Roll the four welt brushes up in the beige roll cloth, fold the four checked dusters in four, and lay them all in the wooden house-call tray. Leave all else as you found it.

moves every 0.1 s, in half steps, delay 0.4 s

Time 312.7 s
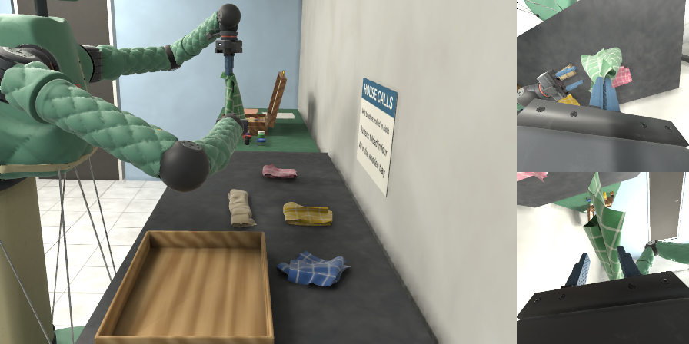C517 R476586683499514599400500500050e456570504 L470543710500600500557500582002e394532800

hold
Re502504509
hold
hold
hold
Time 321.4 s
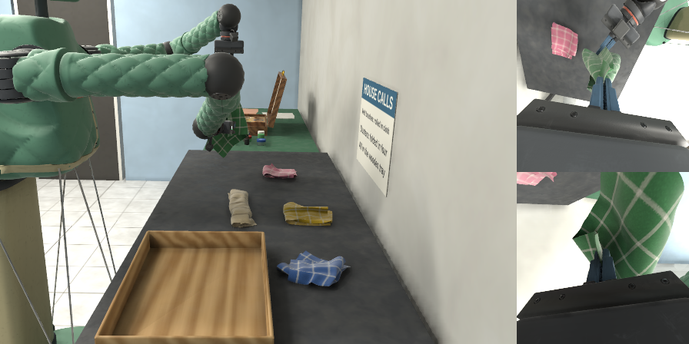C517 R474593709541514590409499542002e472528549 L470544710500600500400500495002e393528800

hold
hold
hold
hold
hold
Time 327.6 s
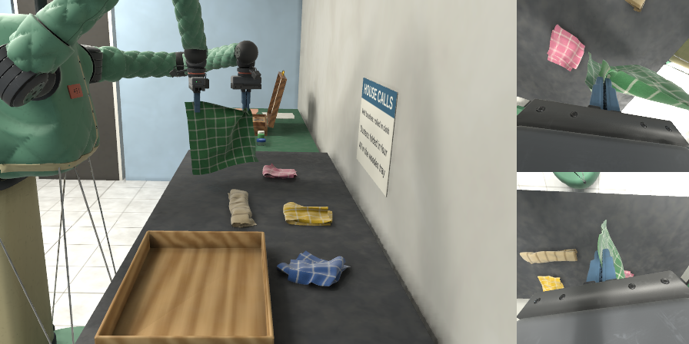C517 R441576687500600500474500596002e428438591 L487576700500600500403499474002e405538794

hold
hold
hold
hold
hold
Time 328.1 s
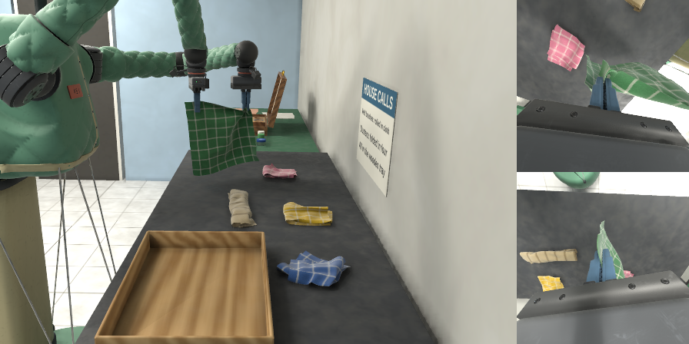C517 R441576687500600500474500596002e428438591 L487576700500600500403500474002e405538794

hold
hold
hold
hold
hold
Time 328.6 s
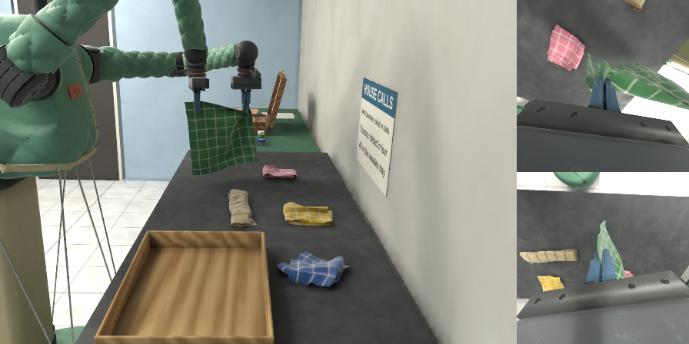C517 R441576687500600500474500596002e428438591 L487576700500600500403500474002e405538794

hold
hold
hold
hold
R485526529e544556526 L485528529
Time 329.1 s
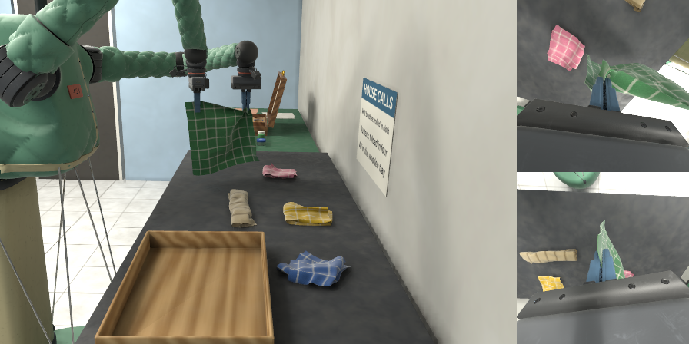C517 R441576687500600500474500596002e428438591 L487576700500600500403500474002e405538794

R473552560e574600542 L473558560
R466562583e584624551 L467568584
R467554584e577628549 L467562584
R468554579e573636548 L468558579
R469554572e566644543 L469558572
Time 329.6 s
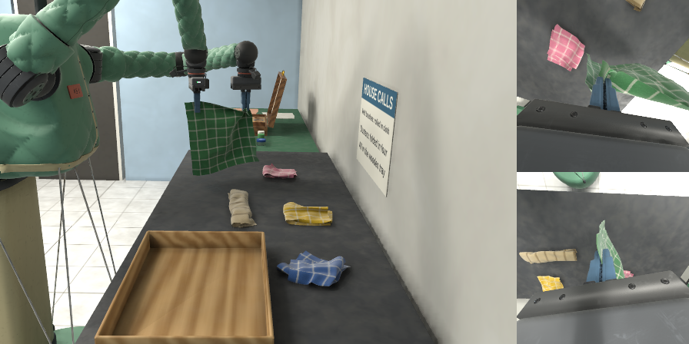C517 R439580691500600500473500596002e434447595 L485580704500600500404500474002e399540797

R470554569e561656545 L471558570
R471556567e549660547 L472562569
R476558564e537652545 L477560562
R480558557e525646541 L480558557
R482558550e517642538 L484556551
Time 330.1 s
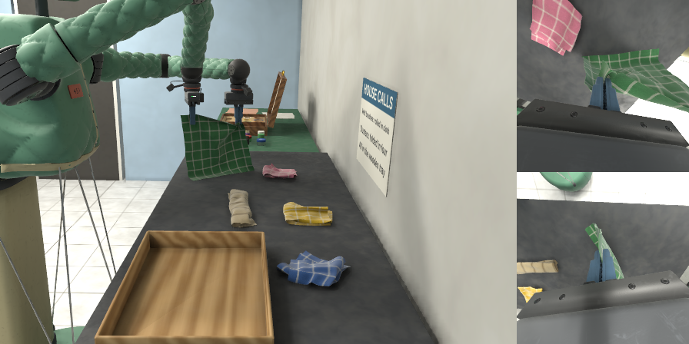C517 R432595713500600499474501596002e451480606 L477597725500600500403499474002e379541805

R484558546e509640537 L485554547
R486554539e503638531 L486552539
R489550530e501646523 L488548532
R493534517e498614513 L493532519e497510500
R495518504e495564512
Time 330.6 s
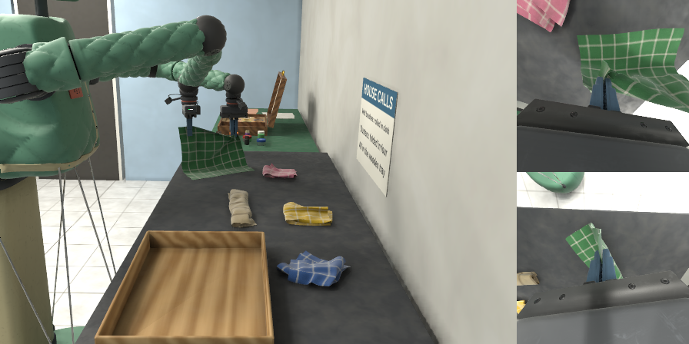C517 R427611729500600499474501596002e457514615 L472614741499600500403499474002e367541809

Re495518510
hold
L497496497
hold
hold
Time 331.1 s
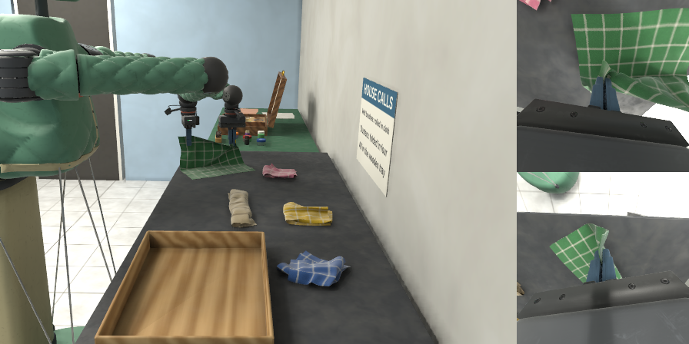C517 R425621735500600500474500596002e458535616 L471623747500600500403499474002e364542809

R499496498 L499496498
hold
hold
R501500489507498502500 L501498492502496499500
R509504474517494504500 L506504482502492499500
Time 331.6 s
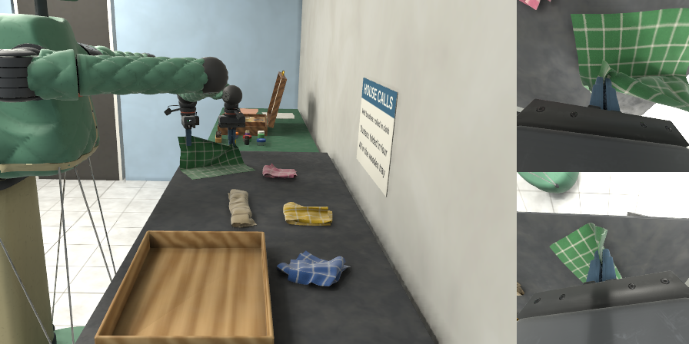C517 R425620735500600500474500596002e458535616 L471623747500600500403499474002e364541809

R517510459528490508500 L511510470500490500500
R523514451533488511500 L515514463500488500500
R525520449535486512500 L517520464500486500500
R522524452532488512500 L515522468500486500500
R520528456530488513500 L512526471500488500500
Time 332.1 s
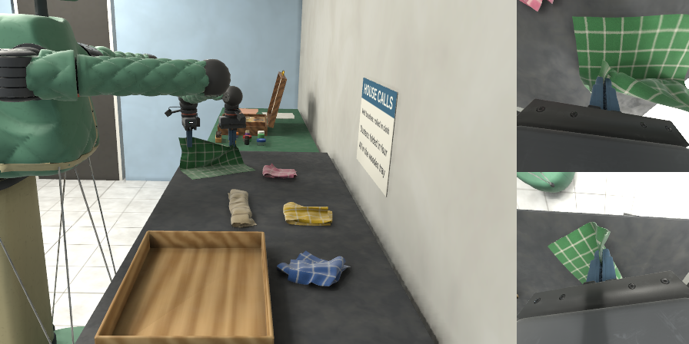C517 R427622730497599510470490595002e463538606 L472624744500600500405500470002e367543808

R518532460532488515500 L510528475499488498500
R518534463533488514500e500588405 L510532475499488498500
R518534466532488515500e492588412 L509534477500488500500
R515534468532490515500e484592418 L507534478502490499500
R512534474530492516500 L507530483502492499500
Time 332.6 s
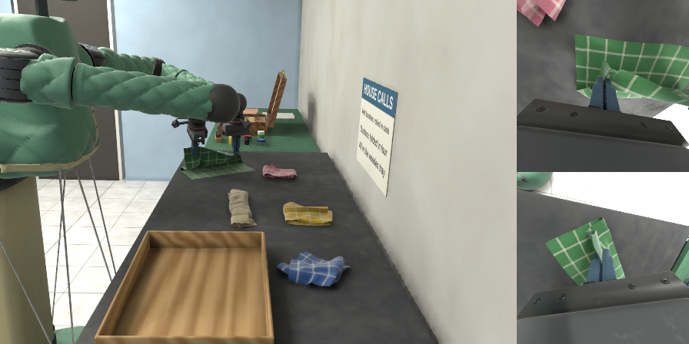C517 R433629719483591537463459583002e469555577 L476631736500600500409500459002e375547806

R507530478527494513500 L504526489
R506524482525498513500 L502524490500498500500
R504518486522500513500 L501518492
R502514490518500511500 L502512493
R500508494512500505500 L500506497
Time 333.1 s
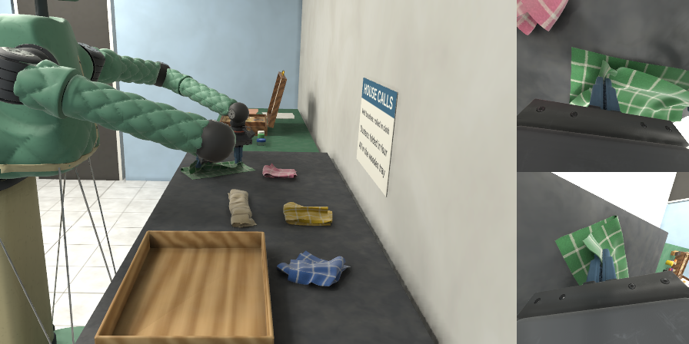C517 R438638711468575557463434566002e465577555 L479640732500600500412500452002e380552804

hold
hold
hold
hold
R496498495 L497498497
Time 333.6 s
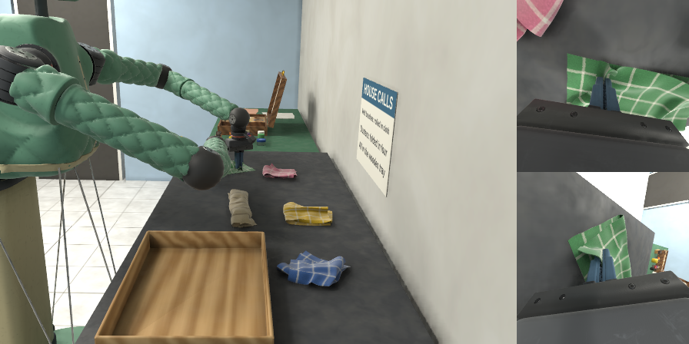C517 R439642709463564567468424556002e460589547 L479644731500600500412500452002e381553803

R493498495 L497502497
R491500492 L497504497
R491500492 L497504497
R491500492 L497502497502500499500
R492500494 L499502498
hold
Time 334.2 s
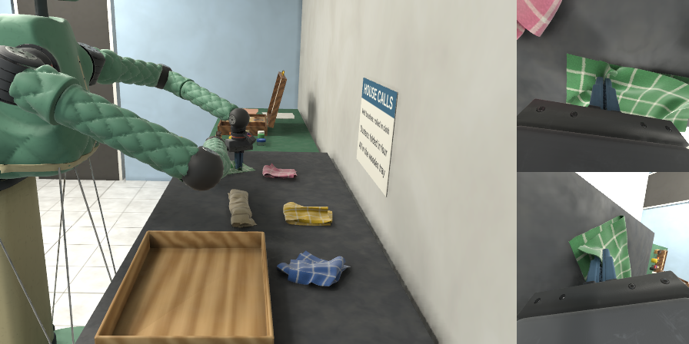C517 R438642709463565567468424556002e460589547 L479645731500600500412500452002e382554803

hold
hold
hold
L500500500500498500515
L504500502500498500511
L505500503
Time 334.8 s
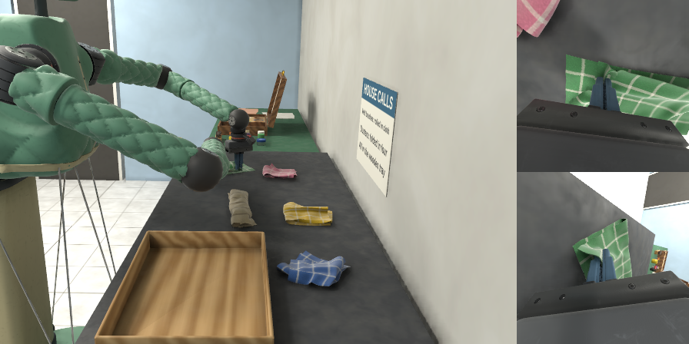C517 R437643708463565567468424556002e459590546 L479646731501600500412501452002e382554803

L505500503500500500516e515498495
L505500503e515498495
L505500503500500500515e513506494
L506500500
L506500500500500500507
L507500502
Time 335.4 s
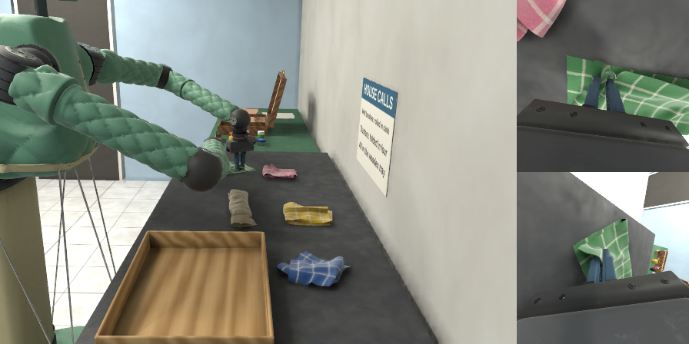C517 R437643708463565567468424556002e459590546 L481646732500600500413500451020e383553803

L505500503502500499507
L505500503
L507500502500500500508
L507500502
L507500502500500500507
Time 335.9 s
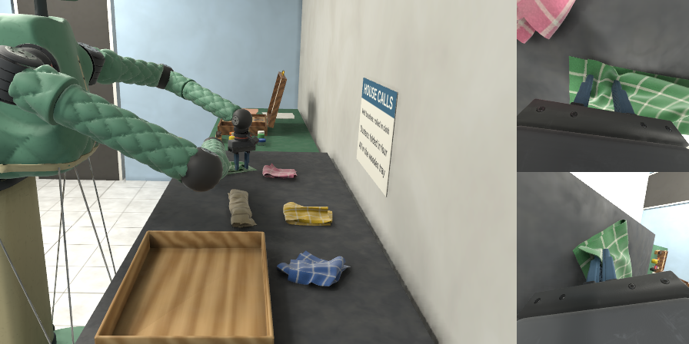C517 R437643708463565567468424556002e459590546 L483646733500600500413500451041e383554802

L505500503
L505500503
L504498502
L500496500
R496496498 L499496498
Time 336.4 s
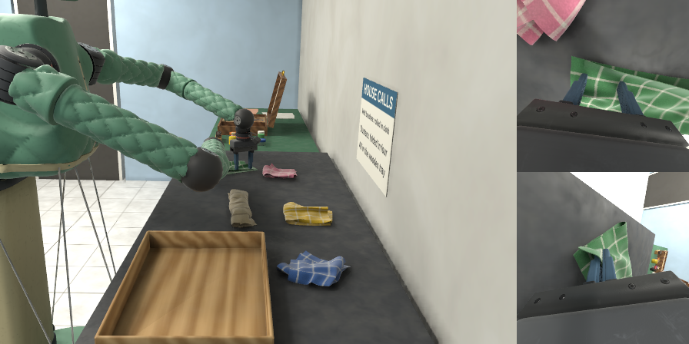C517 R437643708463565567468424556002e459590546 L484646734500600500413500451055e384554802

R496496498
L499496498
hold
R497496497500500500514
R497494497500500500506 L499490498
R499490496500500500508 L499482498
R499492496 L499478498
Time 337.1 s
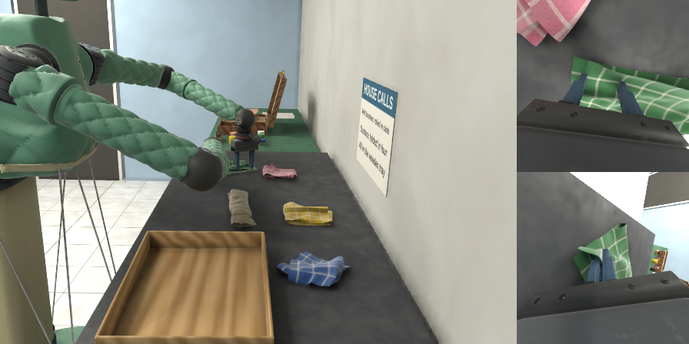C517 R437643708463565567468424556002e459590546 L485645734500600500413500451055e384554802

R500488497500500500514 L497478497
R499488496 L497478497
R500488494 L497478497
R504486489e503494497 L497478497
R508482482 L499480498
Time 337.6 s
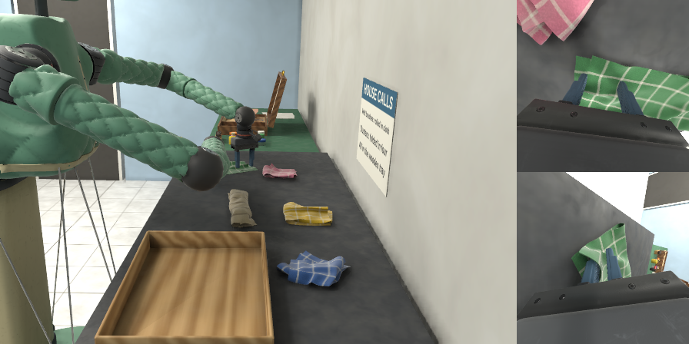C517 R437641708463565567469424556020e460589546 L485642734500600500413500451056e384553802

R510482478 L499480498
R507482478 L499478498
R509478477 L499480498
R510474475 L499484498
R510472475 L497486497
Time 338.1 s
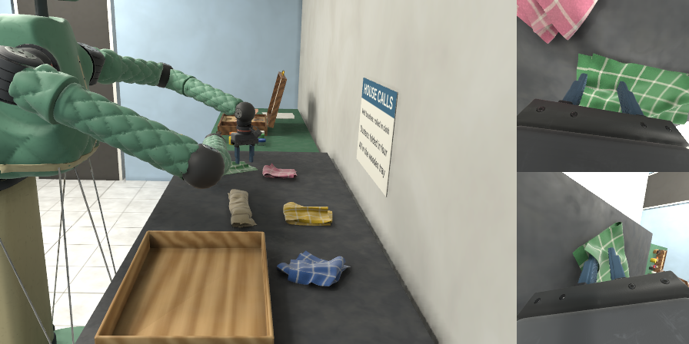C517 R439638704463565567469424557020e461586542 L485638734500600500413500451056e383552803

R510472478 L497484500
R507482483 L497488500
hold
hold
R497496500
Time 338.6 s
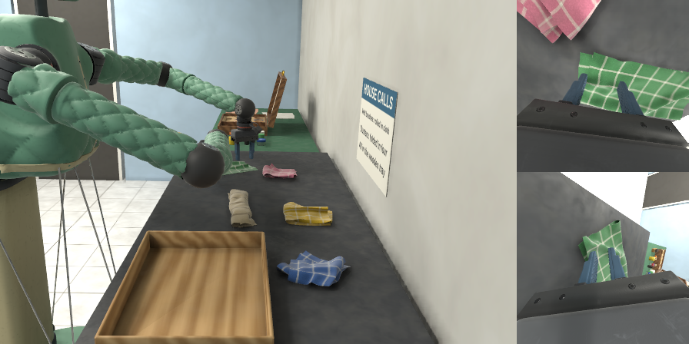C517 R442632699463565567469424556020e461584536 L485634734500600500413500451056e382551803

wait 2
R499496496500500497503 L497496500500506500505
R500494494499498496506 L494494502500512500503
R500494494499496493500 L491492505500518500500
R500494494498496491504 L491492508500522500500
R500494494498496491500e508484509 L489492509499524498500
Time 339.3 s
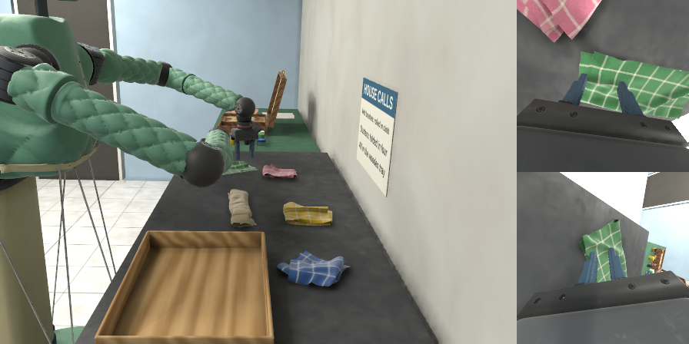C517 R442632698463565566469424557020e461583535 L485634734500600500413500451056e382551803

R502492493499494490503 L489492509500526497504
R505492493498494489500 L487492509500528497500e500492500
R505492493498492489503 L487490509500532500505
R505492493498492489500 L486490512500534500500
R505492493497492487504 L486492512499534498500
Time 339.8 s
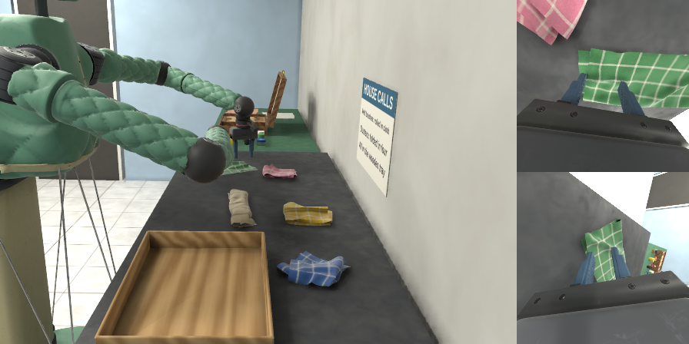C517 R443631697465568564462427556034e463578536 L483633736501600499405500468059e379549805

R505492493498490486500 L485492510499536498500
R505492493498490486503 L484490512499536498503
R505494493498490486500 L484492512499538498500
R506494495497490487503 L484492509499538498500
R506496495497490487500 L484492509499538498500
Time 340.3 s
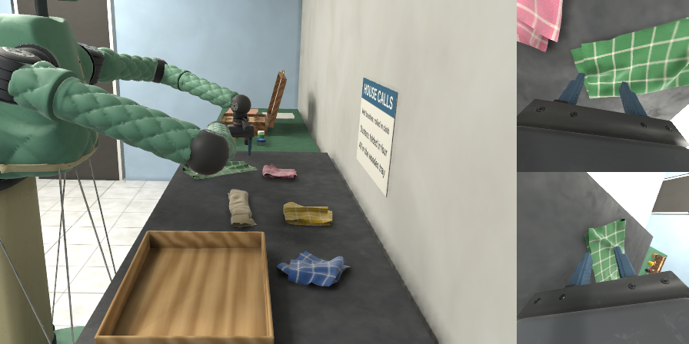C517 R445629696468573560450433555040e465573537 L480631740502600498400501497064e374546806

R506496495498488486504 L484492509499536498503
R506496495498488486500 L484496509499534498500
R507496496498488486503 L482496507499536498500
R507496499498488489500 L482496507499534498500
R507498499498488489504 L484496506497534497504
